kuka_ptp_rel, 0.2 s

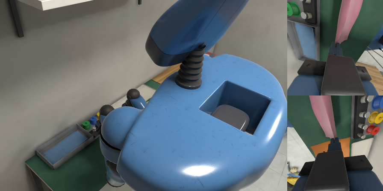R joints 7 5 115 1 -109 -97, 480 -264 129, 19 -1 -98, 98 0 19, 2. L joints -37 19 96 -7 -106 -55, 486 -63 130, 19 0 -98, -98 0 -19, 3. Torso joints 676. Base. Camera -189 536 1113, 46 -66 -60, -79 -61 7

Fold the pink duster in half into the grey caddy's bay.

R: PTP_REL {A1 -3.19, A2 -0.07, A3 3.00, A4 -0.73, A5 0.39, A6 2.94}
R: GRIP(0.0)
L: PTP_REL {A1 1.66, A2 -1.39, A3 5.03, A4 -1.44, A5 -1.09, A6 -2.49}
L: GRIP(6.0)
